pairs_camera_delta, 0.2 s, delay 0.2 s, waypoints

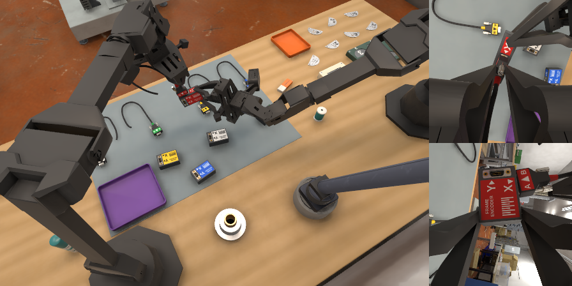R -38 -136 714, -83 -35 44, -26 -45 -86, 39. L -89 -157 660, 22 40 89, 55 70 -45, 10. Camera 678, -5 -51 -86

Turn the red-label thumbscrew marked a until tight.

R: position x=+0 y=+0 z=-1 rotation rx=-0.3 ry=+0.2 rz=-0.4 grip=-9 | L: position x=+0 y=+0 z=+0 rotation rx=+6.5 ry=+11.9 rz=+26.4 grip=-10
